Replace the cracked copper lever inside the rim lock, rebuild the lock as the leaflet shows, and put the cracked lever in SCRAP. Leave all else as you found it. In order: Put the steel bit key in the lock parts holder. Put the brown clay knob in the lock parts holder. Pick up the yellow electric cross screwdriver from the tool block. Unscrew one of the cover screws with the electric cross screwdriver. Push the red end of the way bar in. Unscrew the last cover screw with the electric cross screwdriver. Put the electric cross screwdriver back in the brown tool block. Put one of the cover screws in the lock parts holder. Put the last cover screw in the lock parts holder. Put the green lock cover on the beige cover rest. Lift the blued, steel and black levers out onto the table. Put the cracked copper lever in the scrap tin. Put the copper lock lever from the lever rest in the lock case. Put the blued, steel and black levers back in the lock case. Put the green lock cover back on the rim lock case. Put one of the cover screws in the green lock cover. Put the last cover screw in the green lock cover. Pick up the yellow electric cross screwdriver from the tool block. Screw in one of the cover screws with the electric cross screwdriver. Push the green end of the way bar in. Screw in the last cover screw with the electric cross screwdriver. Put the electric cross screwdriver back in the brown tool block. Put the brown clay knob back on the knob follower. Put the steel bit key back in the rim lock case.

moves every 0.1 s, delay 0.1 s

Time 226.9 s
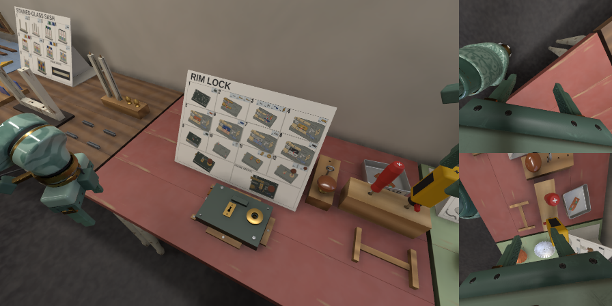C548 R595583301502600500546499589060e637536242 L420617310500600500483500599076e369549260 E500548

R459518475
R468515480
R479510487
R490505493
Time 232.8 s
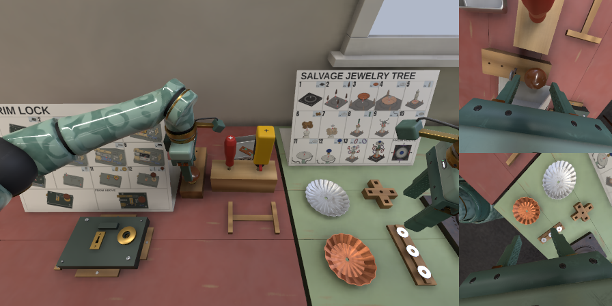C548 R581590292500600500546500589060e636536246 L473620339501600501499501400061e413564297 E500548

L499521499
L500518499
L500510500e501502500
hold
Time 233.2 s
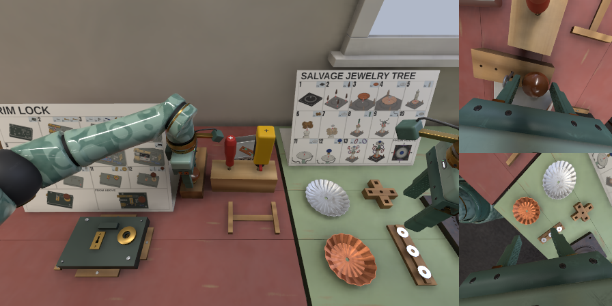C548 R581590292500600500546500589060e636536245 L473626339501600501499501400061e414568296 E500548

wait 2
L500500500500500500460
L500500500500500500460
L500500499500500500460
L500499499
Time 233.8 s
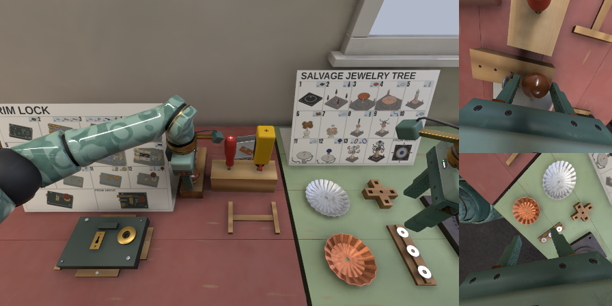C548 R581589292500600500546500589060e636536245 L473627339501600501499501400061e413568296 E500548

hold
L500499499500500500460
L500499499500500500490
L500499500500500500490
L500499500500500500490
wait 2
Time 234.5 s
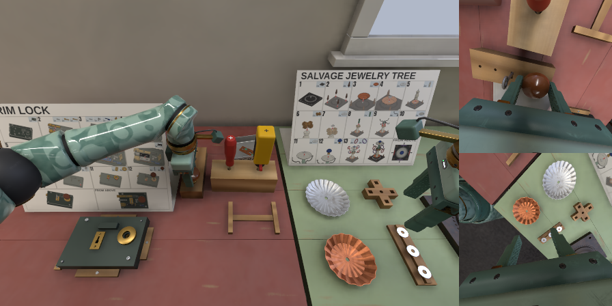C548 R581589292500600500546500589060e636536245 L473627339501600501499501400051e414567296 E500548

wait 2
L500495499
L500489499
L500479499
L500471499
L499466498500501500500
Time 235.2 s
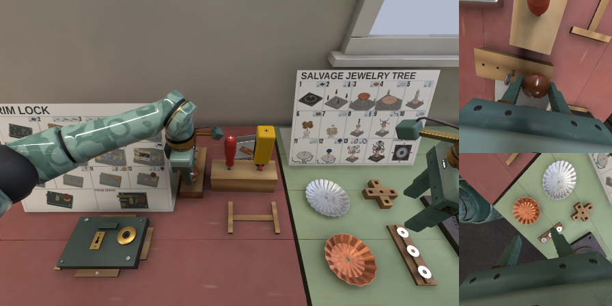C548 R581589292500600500546500589060e636536245 L473622339501600501499501400051e413565297 E500548

L498464497500503500500
L494461494500507500500
L490461489499512500500
L484469481499520500500
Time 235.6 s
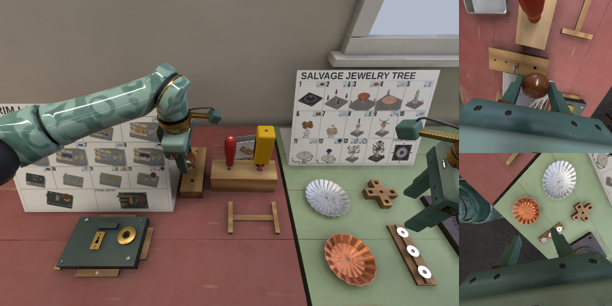C548 R581590292500600500546500589060e636536245 L471605337501600502491502400051e408554298 E500548

L478480475499527500500
L473495470500533501500
L470508467500537501500
L469516465499539501500
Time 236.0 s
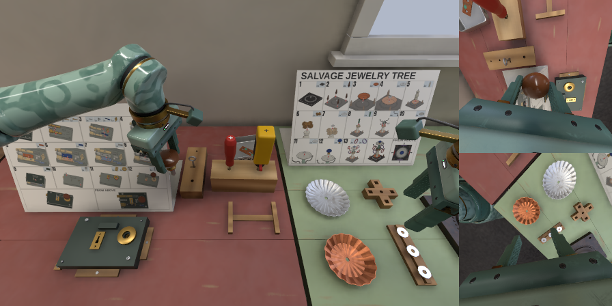C548 R581590292500600500546500589060e636536245 L462599326501600502452502412051e394549291 E500548

L469519464499539501500
L469520465499539501500
L470519465499538501500
L471519466499537500500
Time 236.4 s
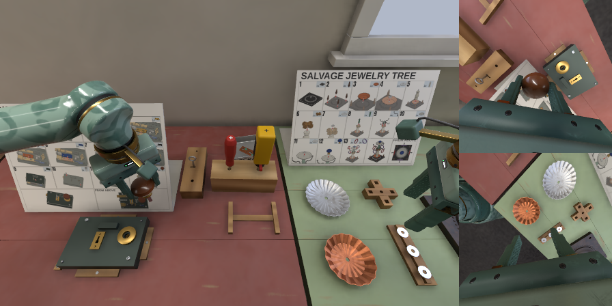C548 R581589292500600500546500589060e636536245 L448608312500600500412501453051e381549279 E500548

L473517468500534500500
L479513476500526500500
L487508485500517501500
L494503493500508501500
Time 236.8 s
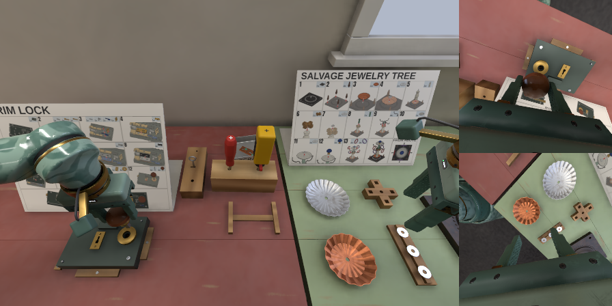C548 R581589292500600500546500589060e636536246 L439614301501600500400501493051e374549269 E500548

hold
hold
L500500500500500500500
hold
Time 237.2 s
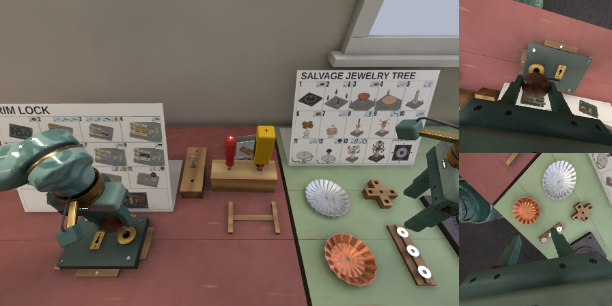C548 R581589292500600500546500589060e636536246 L437615299500600500400500500051e373549267 E500548

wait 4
L499500500
L499502500
L498504500
L498505500
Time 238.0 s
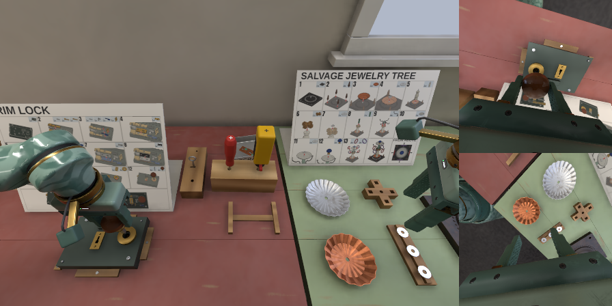C548 R581589292500600500546500589060e636536246 L437616299500600500400500500051e373549267 E500548

L499505500
L500504500
L500504499
L500505499
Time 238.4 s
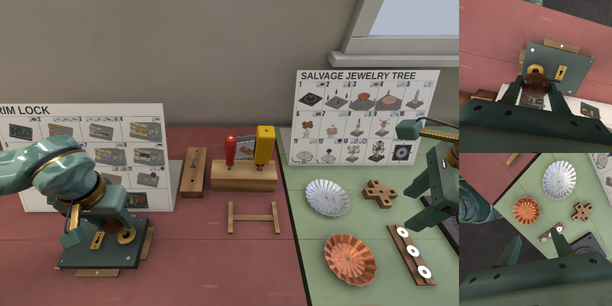C548 R581589292500600500546500589060e636536245 L436618299500600500400500500051e373550267 E500548

L500505499
L500505500
L500505500
L500505500
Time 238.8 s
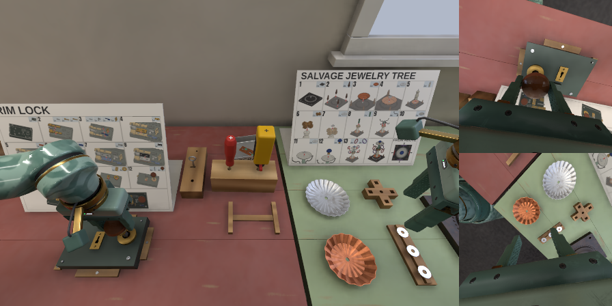C548 R581589292500600500546500589060e636536245 L436621299500600500400500500051e373552267 E500548

L500505500
L500505499
L500505499
L500505500
